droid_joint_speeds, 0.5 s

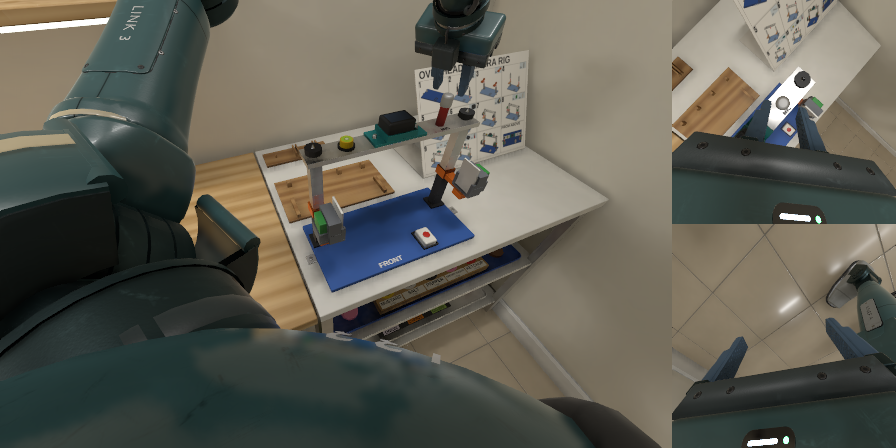R joints 17 39 -108 55 -158 15 -138, 137 -355 430, 0 -1 -100, -66 76 -1, 110. L joints 120 43 -110 88 -92 73 51, 600 251 1125, 49 6 -87, 10 -99 -1, 36. Torso joints 401. Base. Head 43 49. Camera 87 53 1326, 48 45 -75, 68 -73 0

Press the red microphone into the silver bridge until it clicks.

[0.00, 0.01, 0.00, 0.02, 0.00, 0.01, 0.00, 0.00, 0.32, 0.27, 0.04, 0.58, 0.09, 0.28, 0.25, 0.46, -0.003, 0.000, 0.000, 0.000, 0.00, 0.00]
